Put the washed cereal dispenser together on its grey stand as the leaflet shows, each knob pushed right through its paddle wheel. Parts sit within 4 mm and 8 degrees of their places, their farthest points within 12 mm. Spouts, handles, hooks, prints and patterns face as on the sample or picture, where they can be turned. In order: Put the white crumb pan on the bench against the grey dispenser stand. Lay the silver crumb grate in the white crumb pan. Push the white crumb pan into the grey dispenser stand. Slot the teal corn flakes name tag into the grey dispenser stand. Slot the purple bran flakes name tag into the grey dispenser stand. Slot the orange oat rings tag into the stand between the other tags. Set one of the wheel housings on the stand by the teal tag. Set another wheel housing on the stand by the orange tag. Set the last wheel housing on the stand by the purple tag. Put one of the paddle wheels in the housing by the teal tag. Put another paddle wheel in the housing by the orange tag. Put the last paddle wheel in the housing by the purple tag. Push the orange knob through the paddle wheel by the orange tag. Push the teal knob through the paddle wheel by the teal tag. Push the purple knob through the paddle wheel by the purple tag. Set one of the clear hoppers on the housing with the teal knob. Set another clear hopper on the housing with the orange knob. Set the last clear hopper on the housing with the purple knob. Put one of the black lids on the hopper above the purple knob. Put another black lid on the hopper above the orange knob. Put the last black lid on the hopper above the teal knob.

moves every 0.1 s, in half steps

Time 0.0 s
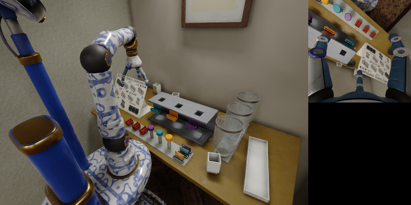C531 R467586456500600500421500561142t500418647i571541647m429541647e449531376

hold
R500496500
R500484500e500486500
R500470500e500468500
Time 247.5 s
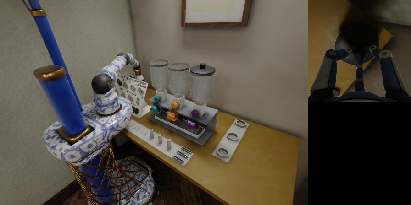C531 R452670614504599515567486573023t500480647i516509647m483510647e436573532

Ri480489488
R500500500
hold
hold
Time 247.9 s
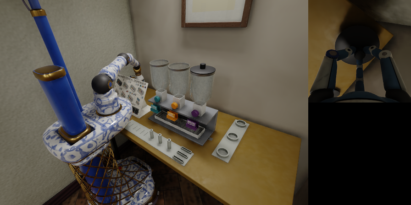C531 R452670614504599515567486573021t500481646i515509646m484510646e436574532

hold
R505482491
R511464480
R519438465
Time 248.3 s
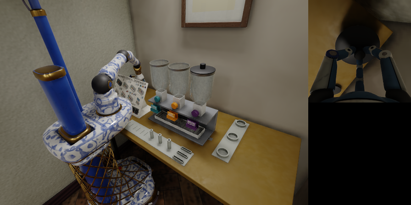C531 R453667612504599515567486573021t500481646i515509646m484509646e437568531

R525418452
R531410444
R532410442
R533412441499500501500
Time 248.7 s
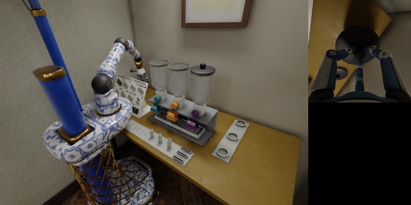C531 R460646599504599516567486573021t500481646i515509646m484509646e441546522

R533412438
R533412438
R533412438
R533414438
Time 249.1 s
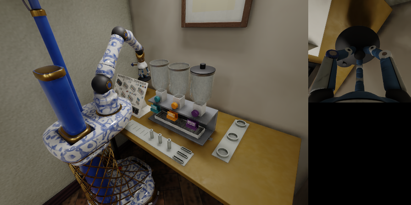C531 R467628585504599516567486573021t500481646i515509646m484509646e443529509

R536414438
R537416436
R537416436
R536416435
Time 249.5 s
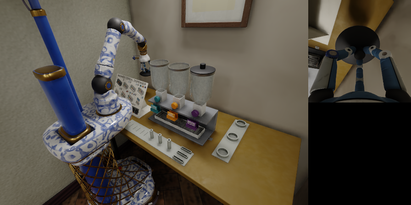C531 R474612573504599516567486573021t500481646i515509646m484509646e443517495

R536418435
R537420434
R540420434i481489489m519487488
R540420434
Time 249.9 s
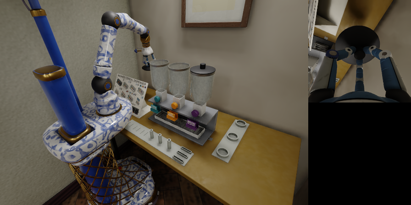C531 R483592557504599515567486573021t500481646i515509646m484509646e441509481

R540420434
R541422432
R543422431
R543424431
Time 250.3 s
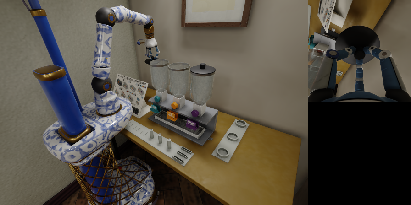C531 R492576542504599515567486573021t500481646i515509646m483509646e438505471

R543424431
R543426428
R543430428497500500500
R544436423
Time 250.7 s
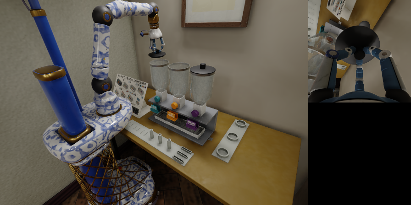C531 R500562528504599515567487573021t500481646i515509646m483509646e436503465

R545446416
R546464409
R546478404
R546490401
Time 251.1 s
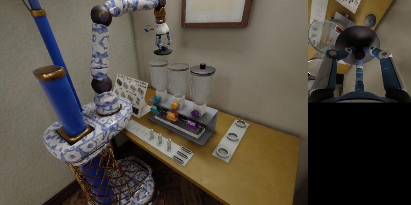C531 R511553506503599515567487573021t500481646i515509646m483509646e436502460

R546496401
R545498402
R545498402500500500500
R546500401
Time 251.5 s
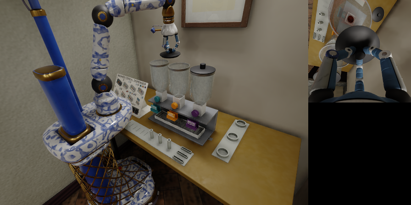C531 R520553484503599515567487573021t500481646i515509646m483509646e439502457

R546504401
R541512409
R536518424i482488489m520488488
R526518445
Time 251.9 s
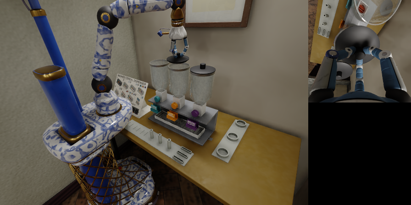C531 R529556466503599515567487573021t500481646i515509646m483509646e445504455

R516514465
R505508486
hold
hold
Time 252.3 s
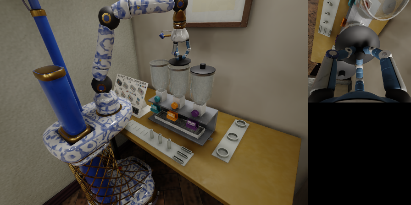C531 R530558463503599515567487573021t500481646i515509646m484509646e447504454

hold
hold
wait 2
R497510500497500500500
R494522503496500502500
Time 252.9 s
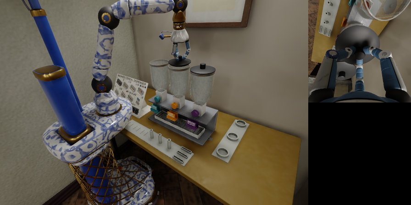C531 R529560463503599513567488573021t500481646i515509646m484509646e446504454

R496526504496500502500
R497526503497500500500
R499522501
R500516500
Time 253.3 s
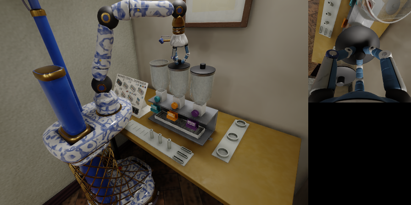C531 R529564463503599512567489573021t500481646i515509646m484509646e446504454

R500510500
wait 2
R503506500t500512495i487491493m515490492
R503502500t500504498i495497498m505497498
R500502500t500499500i501500500m499500500
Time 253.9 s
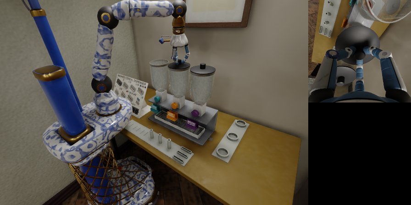C531 R529564463503599512567489573021t500481646i515509646m484509646e446504454

Rt500499500i501501500m499501500
Rt500498500i501501500m499501500
Rt500498500i502501500m499501500
Rt500494500i505503500m496502500
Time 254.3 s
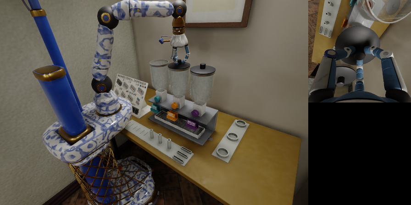C531 R529564463503599512567489573026t500479646i518511646m481511647e446504454

Rt500493501m495502500
Rt500493501i504502500m496502500
Rt500494501m498501500
Rt500494501
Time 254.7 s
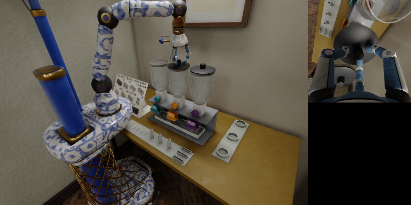C531 R529564463503599512567489573036t500474646i522513646m477513647e446504454

hold
hold
hold
hold
R500498500t500498501
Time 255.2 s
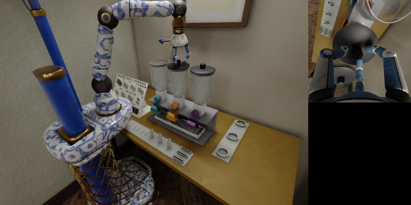C531 R529564463503599512567490573038t500472646i522513646m477513647e446504454

R500494500
R501490499t500499501
R501488499t500503500
hold
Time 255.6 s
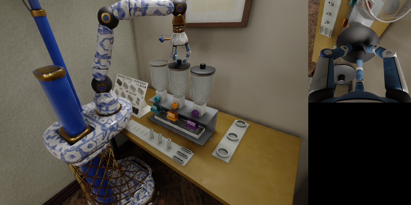C531 R529562463503599512567489573038t500471647i522513646m477513647e446504454

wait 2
Rt500501500
hold
R499498501t500498500i503501500m498502500
R499488501t500496500i504502500m497502500
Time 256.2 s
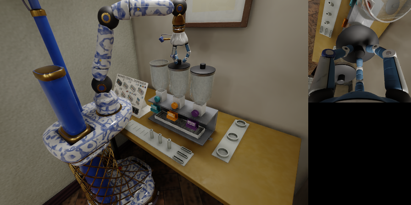C531 R529562463503599512567489573037t500473647i523513646m477513647e446504454

R499476504m497502500
R496466513
R494464527499500501500
R493472548
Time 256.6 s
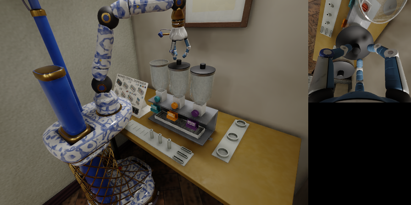C531 R528556466502599511568490573044t500470647i526515646m474515647e446504455

R497488571497500500500
R503510588
R510530597499500501500
R515546596499500501500
